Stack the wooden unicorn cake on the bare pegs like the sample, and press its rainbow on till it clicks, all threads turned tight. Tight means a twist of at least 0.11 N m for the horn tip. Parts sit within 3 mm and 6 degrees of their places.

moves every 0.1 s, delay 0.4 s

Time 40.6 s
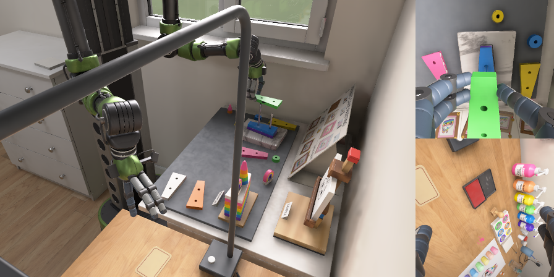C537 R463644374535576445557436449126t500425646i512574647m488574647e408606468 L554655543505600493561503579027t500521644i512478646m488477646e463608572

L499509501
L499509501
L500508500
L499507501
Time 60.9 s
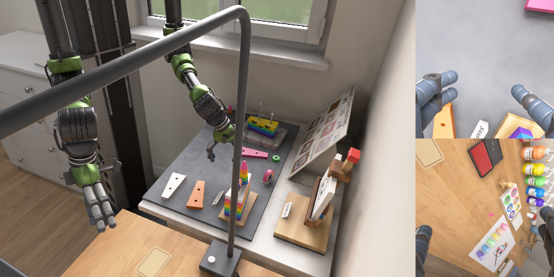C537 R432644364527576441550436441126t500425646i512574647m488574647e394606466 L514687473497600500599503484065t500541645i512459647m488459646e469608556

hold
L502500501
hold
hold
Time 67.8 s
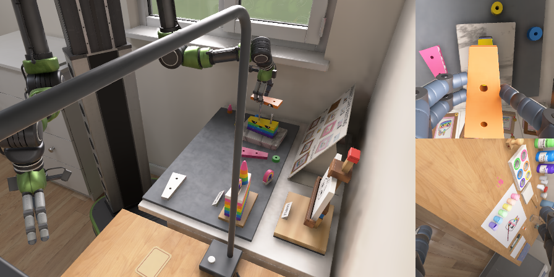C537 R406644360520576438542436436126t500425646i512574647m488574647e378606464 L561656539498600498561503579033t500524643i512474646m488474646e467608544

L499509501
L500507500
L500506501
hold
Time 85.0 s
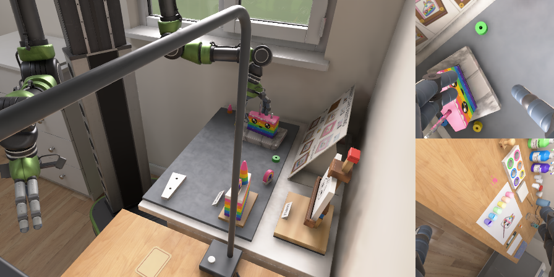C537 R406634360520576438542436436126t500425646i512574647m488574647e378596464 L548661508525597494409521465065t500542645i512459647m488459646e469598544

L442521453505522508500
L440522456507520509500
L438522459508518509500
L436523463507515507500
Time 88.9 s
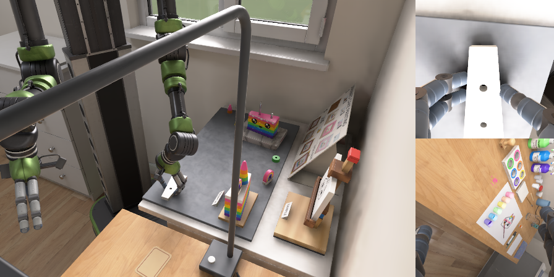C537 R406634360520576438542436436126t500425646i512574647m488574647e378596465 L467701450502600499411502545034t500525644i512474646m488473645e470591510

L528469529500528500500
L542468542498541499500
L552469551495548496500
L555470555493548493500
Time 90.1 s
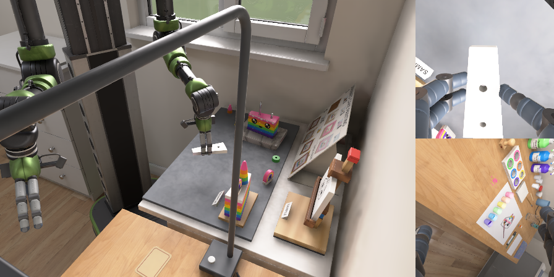C537 R406634360520576438542436436126t500425646i512574647m488574647e378596465 L502677483504599487492514599033t500524643i512474646m488473646e462598547

L556469556502522499500
L556469555502519499500
L556469555501515499500
L556471554501512498500
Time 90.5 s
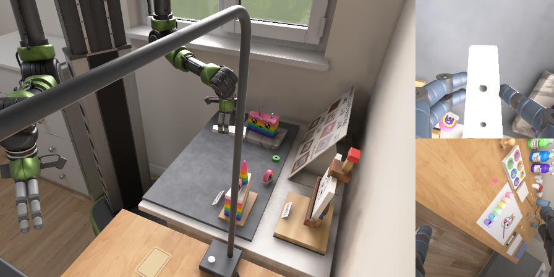C537 R406634360520576438542436436126t500425646i512574647m488574647e378596464 L522666501498600496531504595033t500524643i512474646m488473646e459598550

L553477551501509498500
L547486545501506499500
L533504532501504499500
L519519519
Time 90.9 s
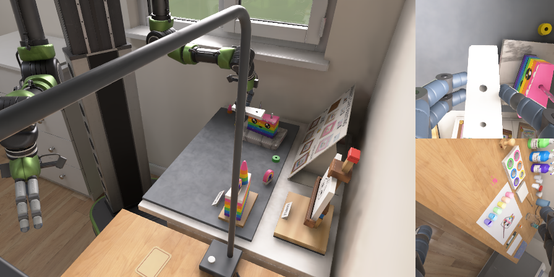C537 R406634360520576438542436436126t500425646i512574647m488574647e378596464 L542655521497600497553504585033t500524643i512474646m488473646e458598548

L507520508
L502511503
hold
hold
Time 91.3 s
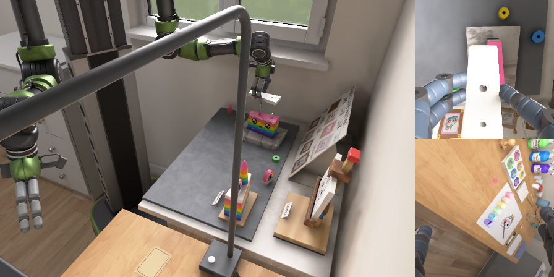C537 R406634360520576438542436436126t500425646i512574647m488574647e378596464 L559650537498600498560503580033t500524643i512474646m488473646e466598545

Lt500471488
hold
L499501503498498500500
L498503504496496499500
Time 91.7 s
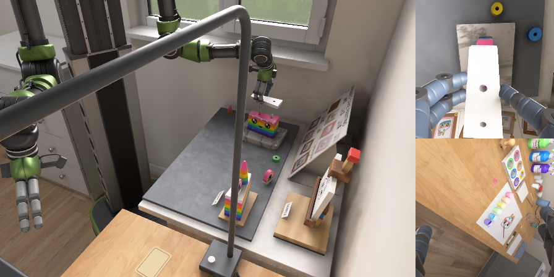C537 R406634360520576438542436436126t500425646i512574647m488574647e378596464 L561655539498600499561502579033t500524643i512474646m488473646e467598544

L498506504
L498509502498498500500
L499509501
L499509501
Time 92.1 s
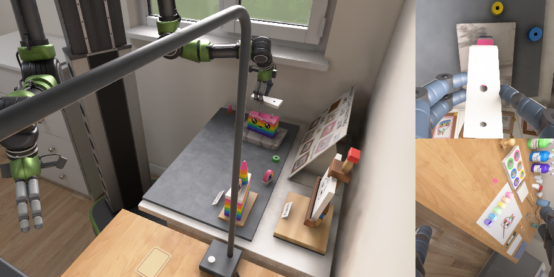C537 R406634360520576438542436436126t500425646i512574647m488574647e378596464 L561656539498600497560503580033t500524643i512474646m488473646e467598545

L500507501
L499506501
hold
L499501501
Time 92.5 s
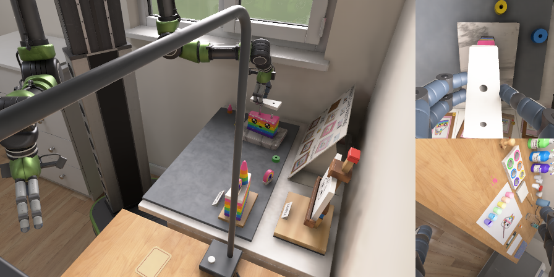C537 R406634360520576438542436436126t500425646i512574647m488574647e378596464 L561659539499600495558505582033t500524643i512474646m488473646e467598545

hold
hold
hold
L499506500
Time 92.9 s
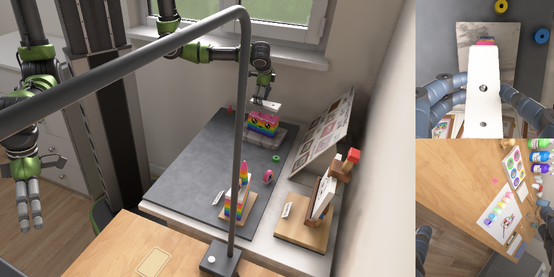C537 R406634360520576438542436436126t500425646i512574647m488574647e378596464 L561661539499600495558505582033t500524643i512474646m488473646e467598545

L499512500
L499516501
L500515501
L500513501
L500510500
L499506501
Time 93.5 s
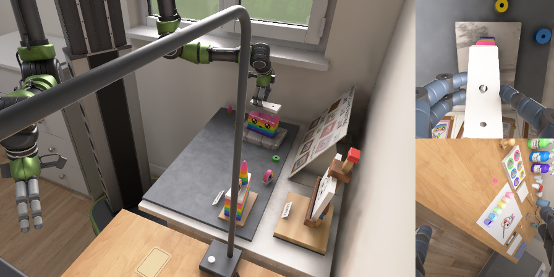C537 R406634360520576438542436436126t500425646i512574647m488574647e378596464 L561663539499600495558505582033t500524643i512474646m488473646e467598545

L499502501
hold
hold
hold
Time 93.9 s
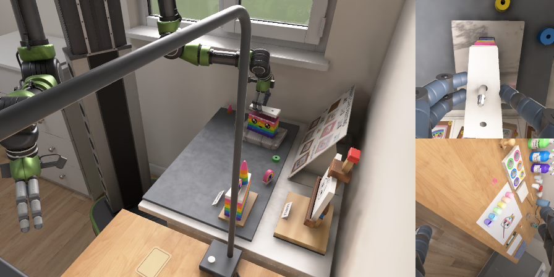C537 R406634360520576438542436436126t500425646i512574647m488574647e378596464 L561668539498600495558505582033t500524643i512474646m488473646e468598544

hold
L499506500
L499511500
L500513500
L500509501
L500505501
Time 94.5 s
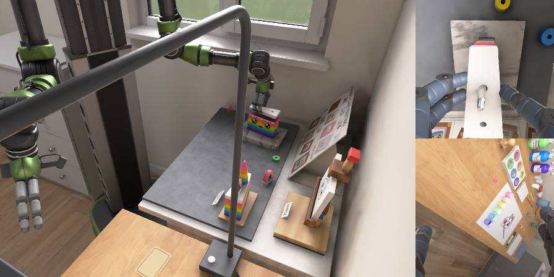C537 R406634360520576438542436436126t500425646i512574647m488574647e378596464 L561669539499600495558505582033t500524643i512474646m488473646e468598544

hold
hold
hold
hold
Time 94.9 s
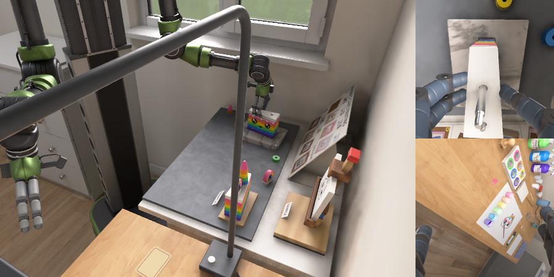C537 R406634360520576438542436436126t500425646i512574647m488574647e378596464 L561673539498600495558505582033t500524643i512474646m488473646e469598544

hold
L498500501
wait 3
Lt500478492i500521493m500520493
L499501500t500492498i500507498m500507498
Lt500501500i500499500m500499500
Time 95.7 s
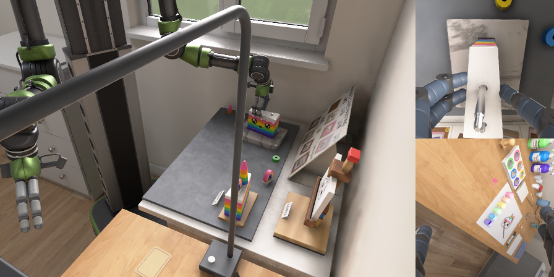C537 R406634360520576438542436436126t500425646i512574647m488574647e378596464 L561674539499600495558505582033t500524643i512474646m488473646e469598544

L499500500t500502500i500498500m500498500
L499499501t500503500i500497500m500497500
L499496501500499500500t500503500i500496500m500496500
L496485501499493499500t500510501i500492500m500492500
L491473501499484498500
L482464501498470497500i500495501m500495501
L475461501498459497500t500503501i500497501
L473462501499456497500t500502501
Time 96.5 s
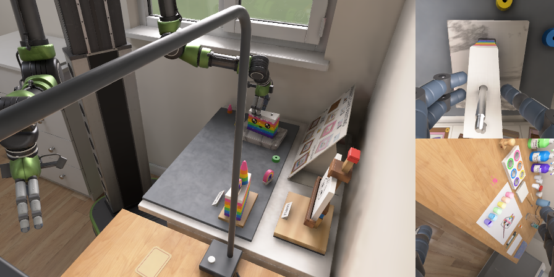C537 R406634360520576438542436436126t500425646i512574647m488574647e378596464 L561673539499600495557505582041t500528644i512471646m488470646e468598544

L474465501500458497500
L478471501500464497500
L483477500500471498500
L489487500500482499500
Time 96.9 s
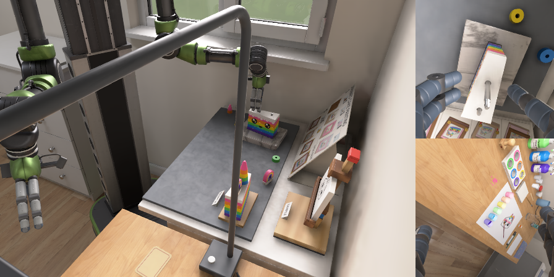C537 R406634360520576438542436436126t500425646i512574647m488574647e378596464 L555662540504600493529505596056t500537645i512464647m488463647e464598545

hold
L498498501
hold
hold
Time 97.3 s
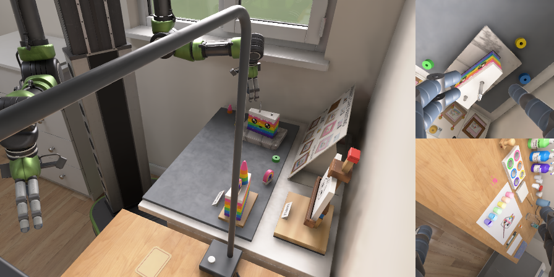C537 R406634360520576438542436436126t500425646i512574647m488574647e378596464 L547651540511599496483506598058t500538646i512463647m488463647e461598546

B500501500
B496508499
B490520499
B486529499
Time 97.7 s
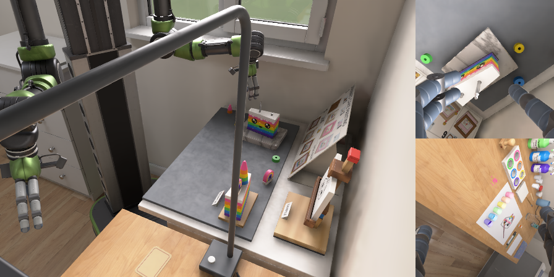C537 R406634360520576438542436436126t500425646i512574647m488574647e378596464 L546650540512599497476505597058t500538646i512463647m488463647e461598546

B487528499
B492517499
hold
hold
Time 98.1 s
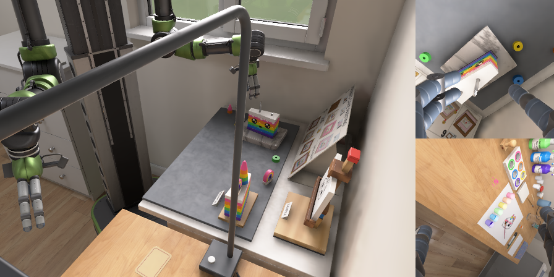C537 R407635362520576438542437435126t500425646i512574647m488574647e380596468 L548649542512599498476505597058t500538646i512463647m488463647e463598550

hold
hold
hold
hold
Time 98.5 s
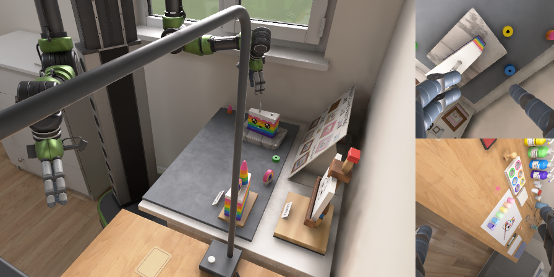C537 R414632374519575437542436436126t500425646i512574647m488574647e384596476 L555651553511599496476506597058t500538646i512463647m488463647e468598557

hold
hold
hold
hold
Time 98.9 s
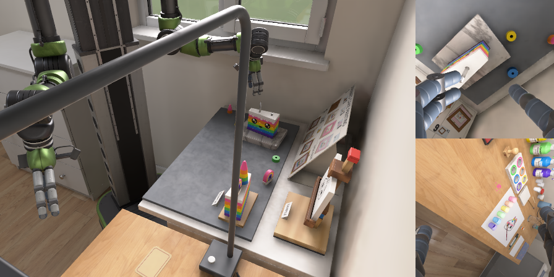C537 R410635369520576438542436435126t500425646i512574647m488574647e384596475 L552649548512599498476505597058t500538646i512463647m488463647e467598557

hold
L489509508500500501500
L480522517
L475537526500500503500
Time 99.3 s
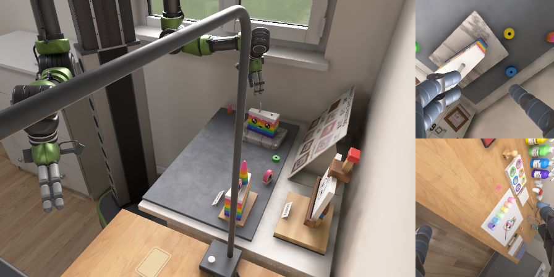C537 R412633372519576438542436435126t500425646i512574647m488574647e384596476 L553650551511599497476506597058t500538646i512463647m488463647e468598557

L478546532500500503500
L492553534500500503500
L509555534500500503500
L528553531501500503500
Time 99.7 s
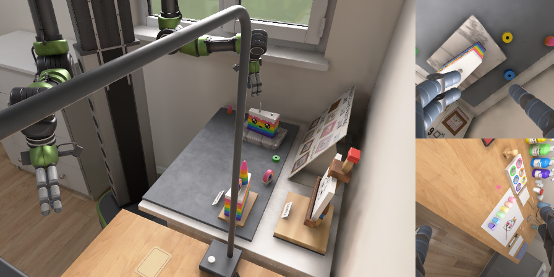C537 R411634371519576438542436435126t500425646i512574647m488574647e384596476 L550653552510599497476505597058t500538646i512463647m488463647e464598557

L539548529501500503500
L543541525501500503500
L539535521500500503500
L528530515
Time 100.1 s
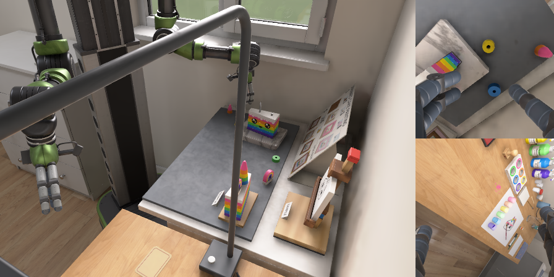C537 R411634371519576438542436435126t500425646i512574647m488574647e384596476 L546671564506600497476505597058t500538646i512463647m488463647e463598557

L516525510
L506515505501500500500
hold
L500500500
